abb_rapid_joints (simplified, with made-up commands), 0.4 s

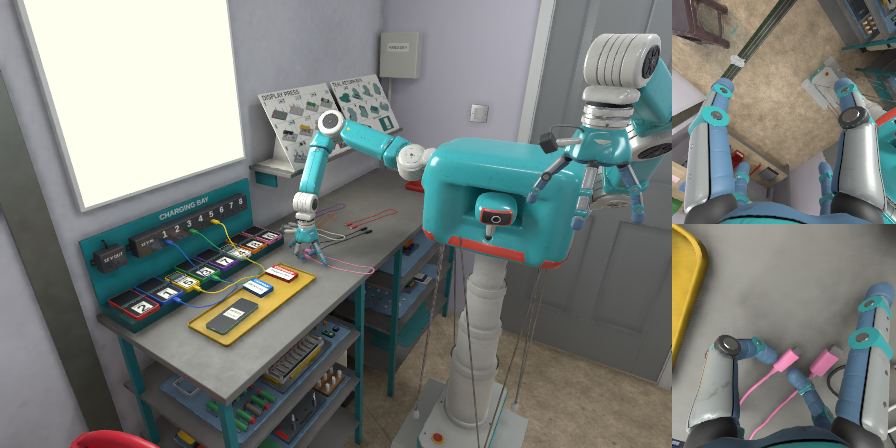R joints 46 111 -95 113 -88 39 22, 225 -585 4, 0 -2 -100, -98 20 0, 18, tips 0 -18 110, 95 0 110, 0 14 109, -96 0 109. L joints 127 35 -104 30 -52 114 -69, 538 218 488, 0 -1 -100, 0 -100 1, 126, tips 0 73 123, 73 0 123, 0 -73 123, -73 0 123. Torso joints 512. Base. Camera 1248 224 741, -75 -50 -42, -55 84 -2
T_ROB_R: MoveAbsJ [46.3,111.0,-95.1,113.0,-88.5,39.1,22.4], v10, fine, tool0;
T_ROB_R: g_MoveTo 18.2;
T_ROB_R: Set_thumb [0.0,-17.9,109.5];
T_ROB_R: Set_index [95.1,0.0,109.6];
T_ROB_R: Set_middle [0.0,13.7,108.8];
T_ROB_R: Set_ring [-95.7,0.0,109.1];
T_ROB_L: MoveAbsJ [126.9,35.3,-104.2,29.6,-51.7,113.6,-69.3], v10, fine, tool0;
T_ROB_L: g_MoveTo 126.1;
T_ROB_L: Set_thumb [0.0,72.7,123.1];
T_ROB_L: Set_index [72.8,0.0,123.1];
T_ROB_L: Set_middle [0.0,-72.7,123.1];
T_ROB_L: Set_ring [-72.8,0.0,123.1];
Set_torso [512.2];
Set_base [0.0,0.0,0.0];

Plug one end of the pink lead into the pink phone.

T_ROB_R: MoveAbsJ [46.1,110.9,-95.2,113.0,-88.7,38.8,22.6], v10, fine, tool0;
T_ROB_R: g_MoveTo 22.7;
T_ROB_R: Set_thumb [0.0,-17.8,111.0];
T_ROB_R: Set_index [96.8,0.0,107.7];
T_ROB_R: Set_middle [0.0,18.3,111.1];
T_ROB_R: Set_ring [-96.5,0.0,108.1];
T_ROB_L: MoveAbsJ [126.9,35.4,-104.2,29.7,-51.7,113.6,-69.3], v10, fine, tool0;
T_ROB_L: Set_middle [0.0,-72.8,123.1];
Set_base [-0.1,0.0,0.0];
